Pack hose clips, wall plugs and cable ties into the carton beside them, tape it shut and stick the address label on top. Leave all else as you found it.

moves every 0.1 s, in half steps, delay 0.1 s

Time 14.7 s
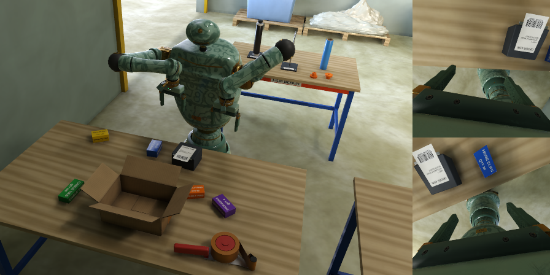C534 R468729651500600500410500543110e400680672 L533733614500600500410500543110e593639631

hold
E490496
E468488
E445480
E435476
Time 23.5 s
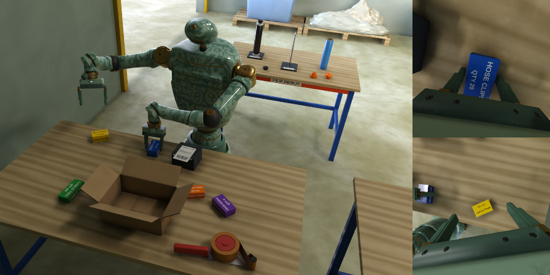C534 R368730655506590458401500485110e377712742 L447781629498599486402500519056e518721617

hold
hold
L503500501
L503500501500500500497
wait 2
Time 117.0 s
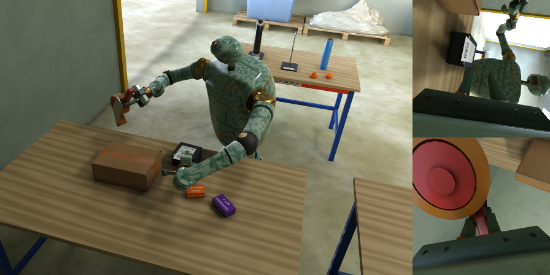C534 R407725657429500429558558442022e457742765 L491747574503523597507403523033e551709549

B494512479
B497505492
hold
R500498500
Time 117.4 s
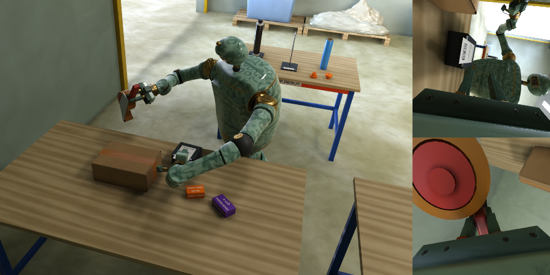C534 R411725666424500435554557438022e469742770 L488747576510523597509403523033e547709547

hold
hold
L501502503
L494518510
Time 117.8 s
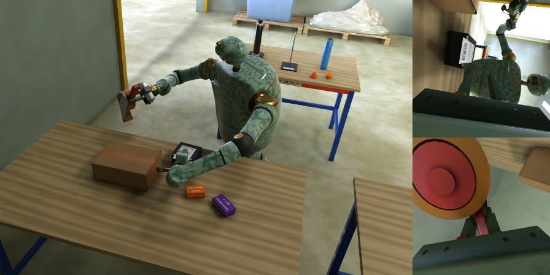C534 R411725665425500434554557438022e469742770 L489747576510523597509403523033e547709547

L487538520
L481556530
L477564537
L482552536
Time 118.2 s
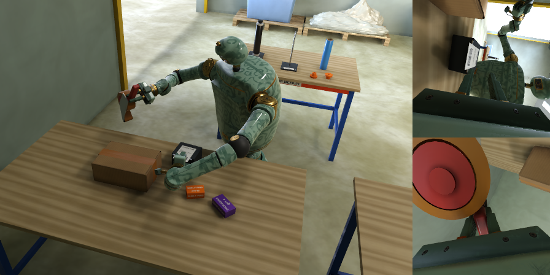C534 R411725665425500434554557438022e469742770 L486755580510523597509403523033e543713549

L490536534
L497520535
L502514538
L504510534
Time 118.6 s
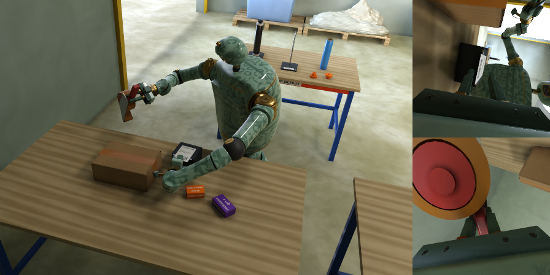C534 R411725665425500434554557438022e469742769 L483764588510523597509403522033e540718552

L505506528
L505502516
hold
hold
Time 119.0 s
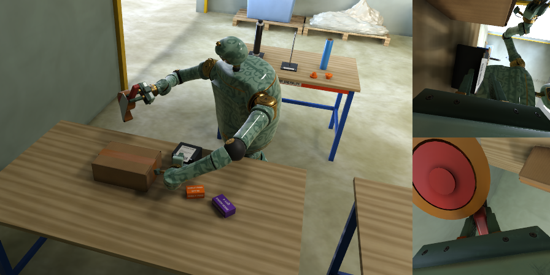C534 R411725665425500434554557438022e469742770 L483766594510524597509403523033e541718551

L500498500500498500467
hold
hold
hold
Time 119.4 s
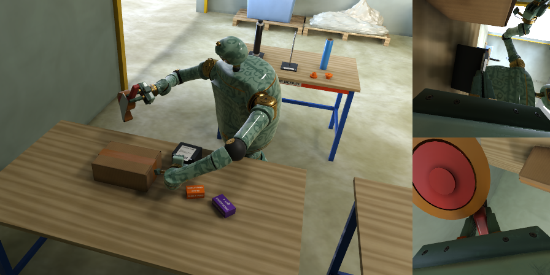C534 R411725665425500434554557438022e469742769 L483765594509523597509403522000e541718551

hold
hold
L503474499
L503444499500500500500
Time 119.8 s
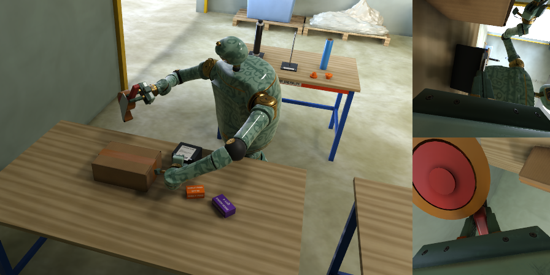C534 R411725665425500434554557438022e469742770 L483765594509523597508403522000e541718551

L499418497512494495500
L493406496528488486500
L487402490547484478500
L482404483559482471500
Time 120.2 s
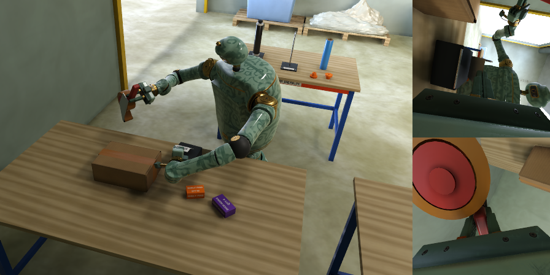C534 R411725665425500434554557438022e469742770 L482750594505513599503401513000e545712548

L480412475565488465500
L479416472569494463500
L479420472569502463500
L480424470569508463500
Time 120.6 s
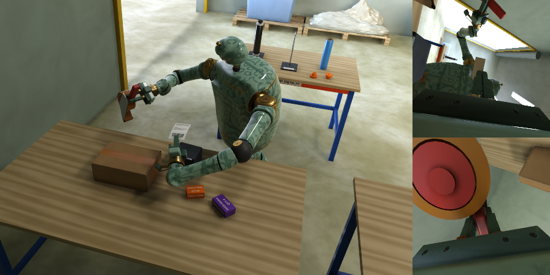C534 R411725665425500434554557438022e469742770 L478730589493468594479408467000e547718548

L478430469567516462500
L474438469566520464500
L472444468565524465500
L472448468565530465500
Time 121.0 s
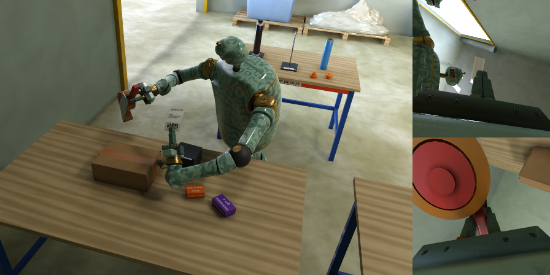C534 R411725665425500434554557438022e469742770 L472715583486429569452443433000e547726550

L473452471564534467500
L472458473563534469500e498510503
L469468474560536470500
L464476475559538471500
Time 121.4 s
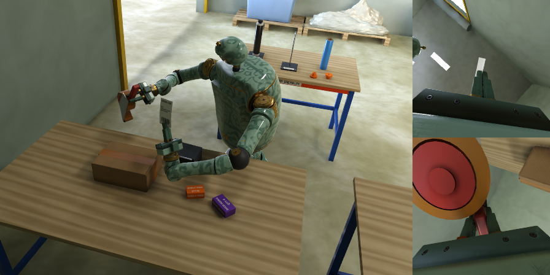C534 R411725665425500434554557438022e469742769 L466705576478408533427493432000e546730552

L463482477560540474500
L462486481562542475500
L463490484561540477500
L465496485560540479500
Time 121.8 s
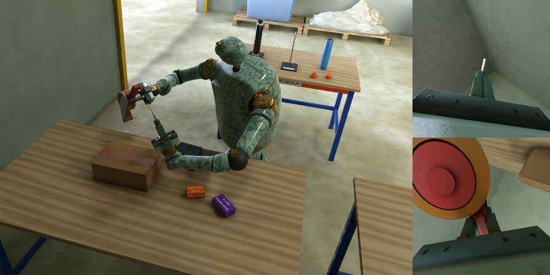C534 R411725665425500434554557438022e469742769 L457701571463407499414535463000e545733553

L464500487561540481500e497504505
L464506491563540482500
L463510496563538482500
L465514497563536485500
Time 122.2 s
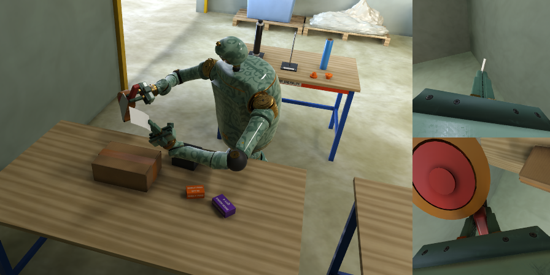C534 R411725665425500434554557438022e469742770 L449701568446421471416553512000e544735555

L467516498565536486500e493510508
L469520501567534487500e493508508
L472520505569530488500e491512511
L473522508570528489500e489514515
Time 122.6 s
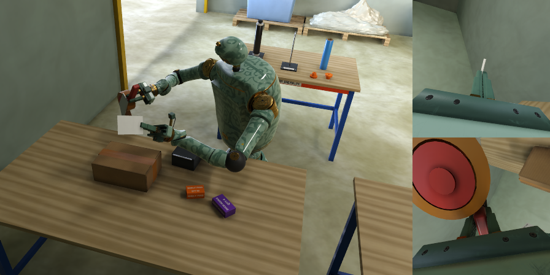C534 R411725665425500434554557438022e469742769 L441705568428447455431544558000e543737557

L474526510569526491500e487514516
L475526511571524492500e486514517
L479530513573522493500e485514519
L482530515573518493500e486514522
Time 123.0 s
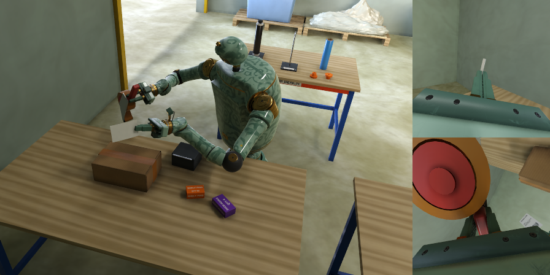C534 R411725665425500434554557438022e469742769 L435711569416479450448507585000e540741560

L483532518573516493500e485516523
L486532517573514493500e485516523
L488534518576510492500e485516523
L489534519575508493500e485514523
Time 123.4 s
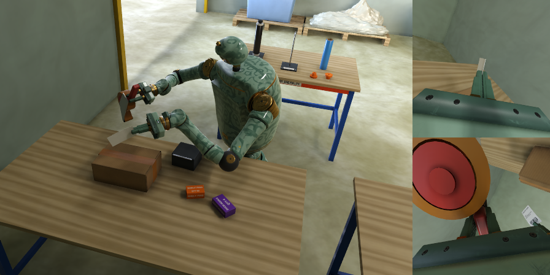C534 R411725665425500434554557438022e469742770 L431718573410510458457461582000e537744565

L496538520573508493500
L502542522573506493500
L504538518567504494500
L503534515558504494500
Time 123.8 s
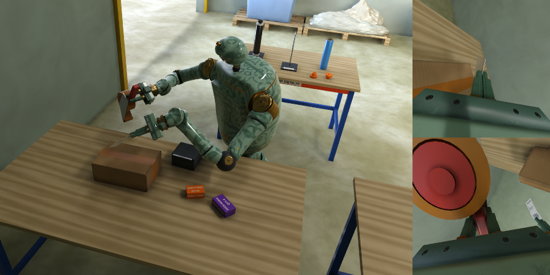C534 R411725665425500434554557438022e469742770 L429727577409535476458424550000e535748570

L505528512547504494500e507510504
L506522510537502495500e509508500
L506516506527502497500
L503508504517502498500
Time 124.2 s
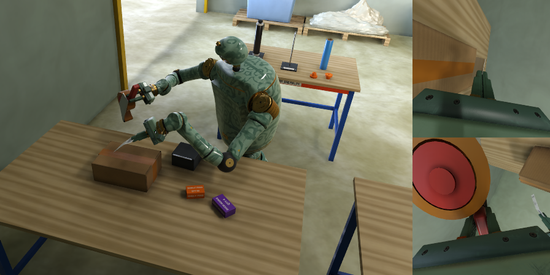C534 R411725665425500434554557438022e469742770 L430734580411544493455413519000e536751572

L502502501509500500500
hold
hold
L502498501
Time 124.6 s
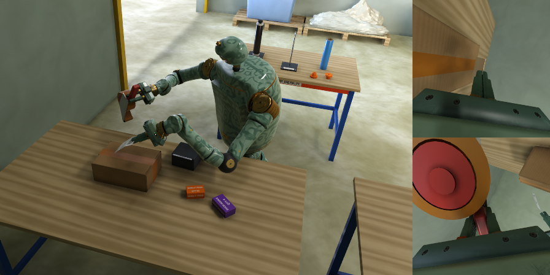C534 R411725665425500434554557438022e469742770 L430735581411545497455412512000e537752572

L502502501
L503518504
L503536504
L502542501
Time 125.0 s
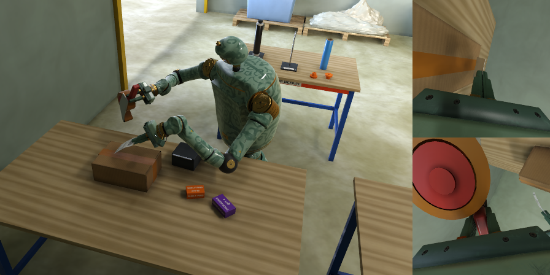C534 R411725665425500434554557438022e469742770 L430738581411545497455412512000e537753573

L502540501
L513540498
L521538496
L519536495
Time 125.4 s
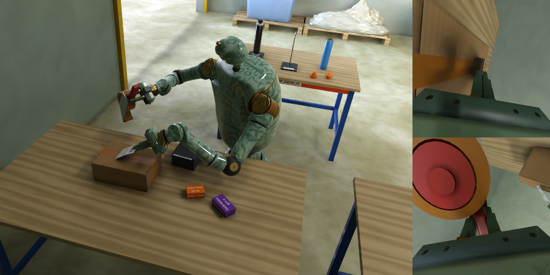C534 R411725665425500434554557438022e469742770 L432747581411545497455412512000e542758574

L514534496
L510528499
L507520499500500500514
L504512500
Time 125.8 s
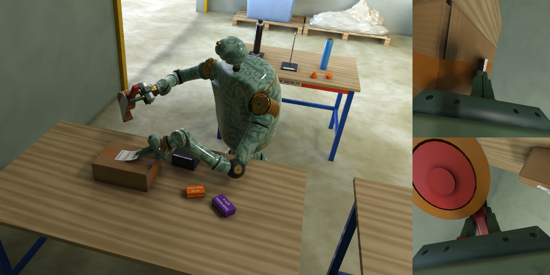C534 R411725665425500434554557438022e469742770 L434754580411545497455412512005e547762575

L503506499
L503500499
L503494499
L514490496498500499500
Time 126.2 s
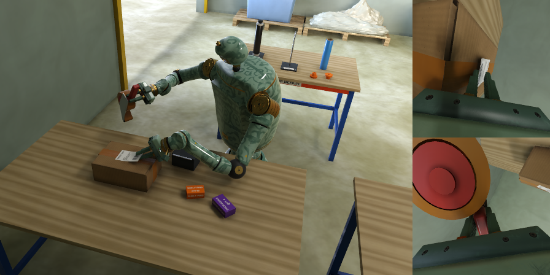C534 R411725665425500434554557438022e469742770 L435755580411545497455412512014e548762575

L529486493
L542484491499500497500
L544486490
L540486490498500495500e524492474
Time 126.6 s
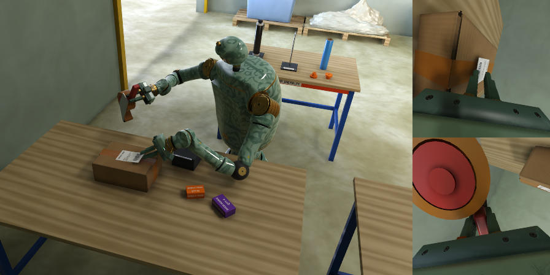C534 R411725665425500434554557438022e469742769 L441753578412546497454412513014e551762572

L532488492498500492500
L518490496
hold
hold
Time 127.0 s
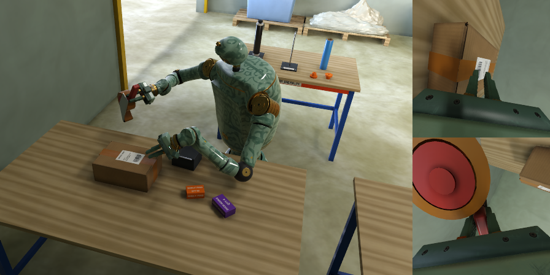C534 R411725665425500434554557438022e469742770 L446751577413550496450414514014e555761568

hold
hold
L492494502502508480486
L482490504504516461500
L474490506503520454500
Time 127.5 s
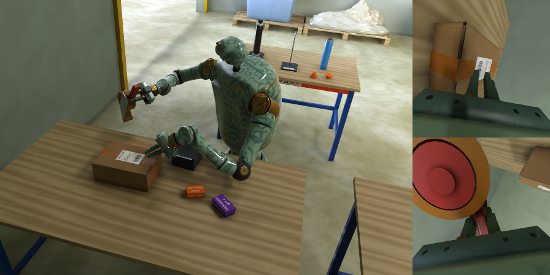C534 R411725665424500434554557438022e469742770 L445750577418558500443419515000e552758567

L467496509506518453500
L459510512505514455500
L453522515505512459500
L465528513503508474500
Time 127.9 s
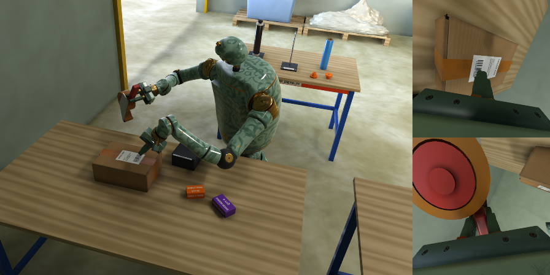C534 R411725665424500434554557438022e469742769 L437752579444582511421443521000e534742566

L483528506500502488500
L495528502
L497524501
L499516502
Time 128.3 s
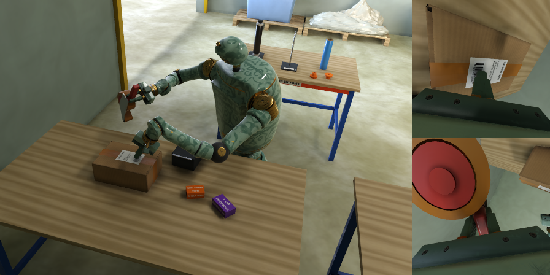C534 R411725665425500434554557438022e469742769 L433758580452587513416450522000e526737571

hold
hold
L499486502
L492470502
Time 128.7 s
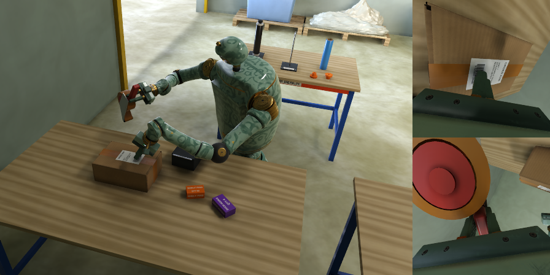C534 R411725665425500434554557438022e469742769 L433759580452587513416450522000e526738571

L463470509
L440486517
L453508515
L480522507
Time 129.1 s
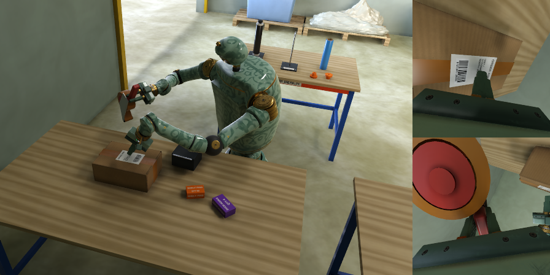C534 R411725665424500435554557438022e469742769 L423755583452587513416450522000e519731576

L497522501
L500518500
L502510501
L502502501
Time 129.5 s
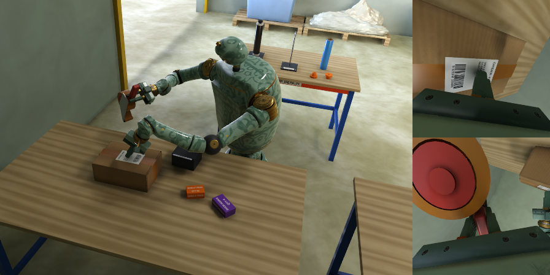C534 R411725665425500434554557438022e469742769 L422759583452587513416450522000e518732578

L499486502
L494470503
L467470509
L446486515
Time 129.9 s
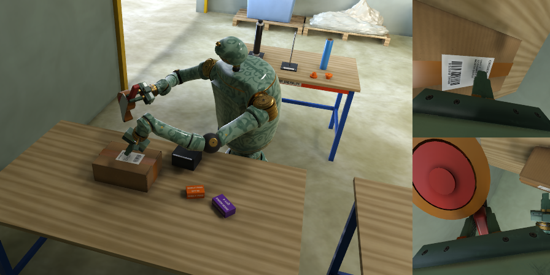C534 R411725665425500434554557438022e469742770 L420755583452587513416450522000e517730578

L458508513
L483520506
L496522500
L500520500
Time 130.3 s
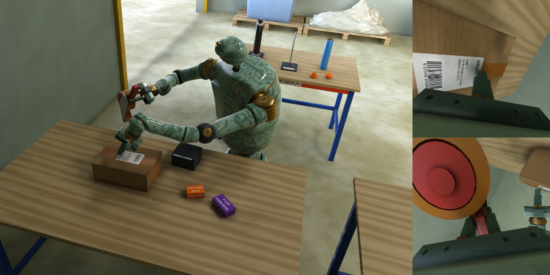C534 R411725665425500434554557438022e469742770 L413757586452587513416450522000e510722586

hold
L502506501
hold
hold
L502478501
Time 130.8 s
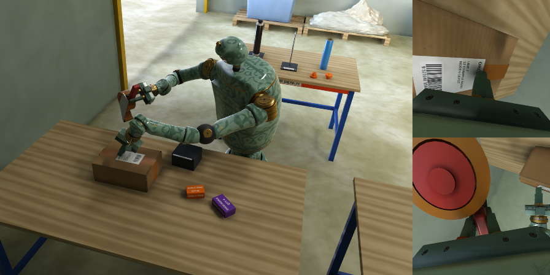C534 R411725665425500434554557438022e469742769 L413759585451586512416450522000e511723586

L507448499501500498540
L536422493500500500540
L572418483500500500540
L600426473500500500532
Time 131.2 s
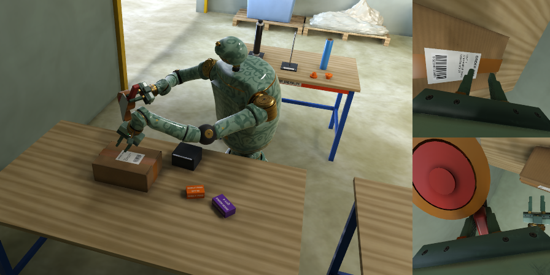C534 R410725666425500434554557438022e469742770 L418747585451587512416450522043e512722583

L613440469
L619446468e571512418
L620448470
L611452473
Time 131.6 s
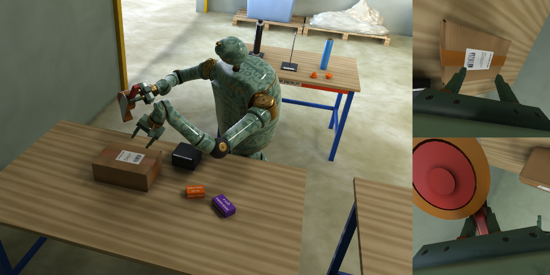C534 R411725665425500434554557438022e469742770 L442733578451586512417449522066e525728567

L595460477
L572470483
L548478488
L526488494499502497500
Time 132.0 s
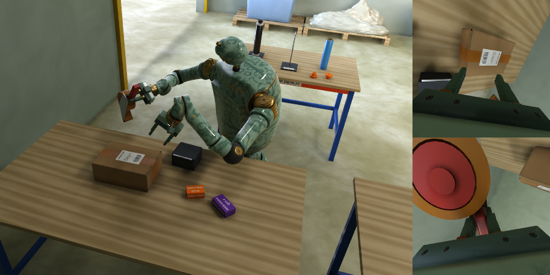C534 R411725665425500434554557438022e469742770 L460725573451586512417449521066e539725554

hold
hold
hold
hold
hold
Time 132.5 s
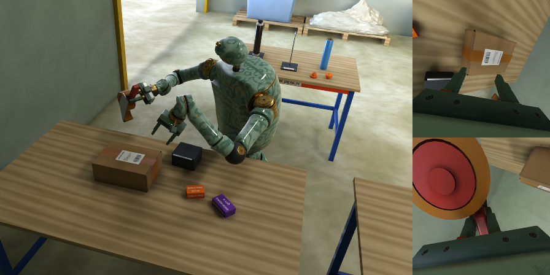C534 R411725665425500434554557438022e469742770 L461725573452587512416450522066e542723552

R501498507497504494500 L522498494497506496540
R498498515494508483500 L546496487490512492540e525490484
R495498525490514474500 L574494477482520488540
R490498534484522463500 L596494471475528484500
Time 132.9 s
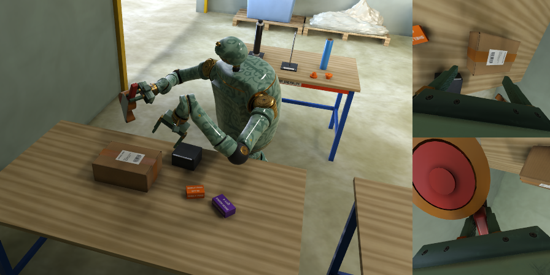C534 R410725667422505437556549434022e469742770 L468724571456589511416455530109e544722550

R484498541480530454500 L613494467472534480500
R477498549479536447500 L622494462471536477500e598436463
R471498552477540446500 L623492461471536477500e608426471
R470494554476546448500 L616492464471534477500e601432483
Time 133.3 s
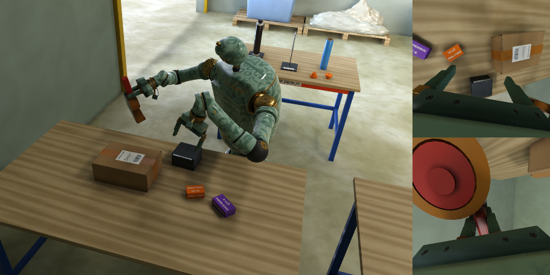C534 R406725677415527454551516415022e467741767 L492723563471596501422476558110e562712542

R470494554477550451500 L599494470477528480500e585452492
R467494555478554453500e461488451 L581494474481522485500e569464500
R467494555479556456500 L557496479486516488500e547478501
R469492556478558461500 L539496487491512491500e531486501
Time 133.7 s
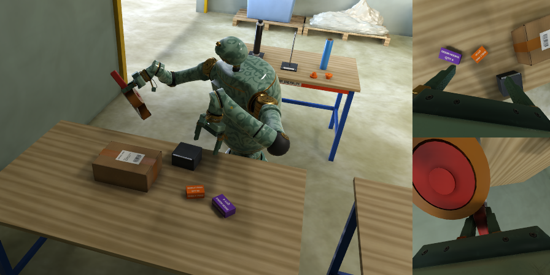C534 R398725689418553479516485402022e460741758 L512721557481598489434496575110e581701540

R473494556479562463500 L522498494496506495500e518494501
R476494555479564463500e469442482 Le506496501
R482492557480564466500e473410515
R487494559479566468500e483392534
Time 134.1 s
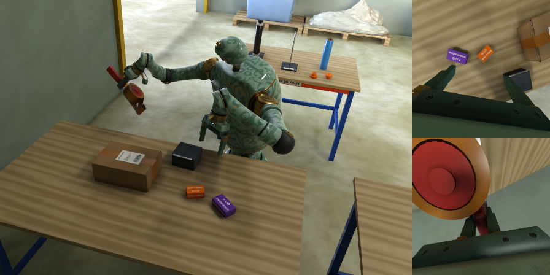C534 R393725701432573503466471411022e453732751 L515721555484598487437499577110e586699540

R498496561478566469500e494398536
R510496560477566471500e503416531
R521500560478566474500e511428534
R530502560477566476500e515442534
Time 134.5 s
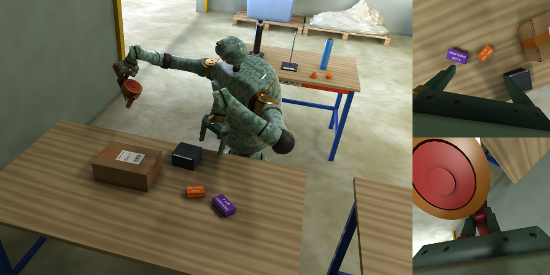C534 R393725714456588517422472445022e451712758 L515721555484598487437500577110e585699540

R545506559473566474500
R556510556473562474500
R561510555474556476500
R561510550477550480500
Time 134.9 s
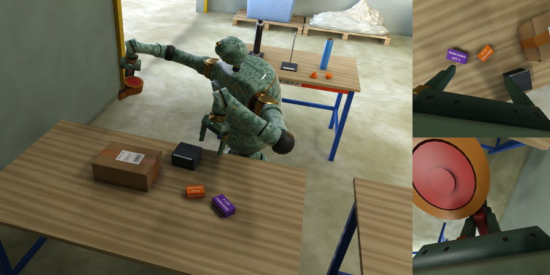C534 R403728727482597514402483493022e456702767 L515721556484598487437499577110e585699540

R555510542480540482500
R545508534483532486500
R532504525487522490500
R522500519490514492500
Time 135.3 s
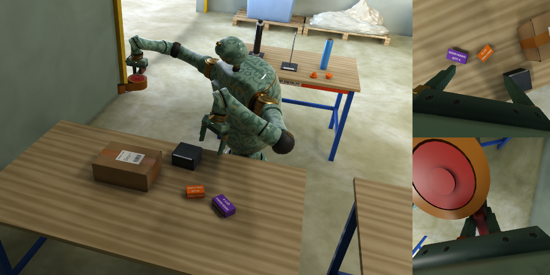C534 R414731736497600504403496523022e464702777 L515721556484598487437499577110e585699540

R510498510
hold
R502496501497500501500
hold
